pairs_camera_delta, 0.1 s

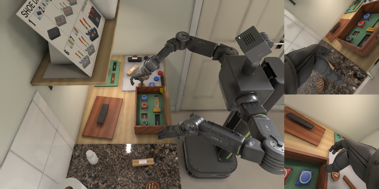R -34 -67 1285, -1 73 69, -94 -24 25, 45, tips 13 11 104, 20 68 105, 5 68 106, -8 33 55, -18 33 50. L 142 213 976, 4 63 78, 96 18 -19, 81, tips 13 10 103, 18 -89 104, 3 -90 105, -11 -90 102, -24 -88 86. Base. Camera 1088, -3 -63 -78

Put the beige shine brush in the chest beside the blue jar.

R: position x=-15 y=-65 z=+53 rotation rx=+2.9 ry=+5.1 rz=+3.8 grip=+1 thumb thumb_x=+0 thumb_y=+0 thumb_z=+0 middle middle_x=+0 middle_y=+0 middle_z=+0 ring ring_x=+0 ring_y=+0 ring_z=+0 little little_x=+0 little_y=+0 little_z=-1 | L: position x=+0 y=+0 z=+0 rotation rx=-0.1 ry=+0.0 rz=+0.0 | base forward=+0 left=+0 turn_left=+0.0
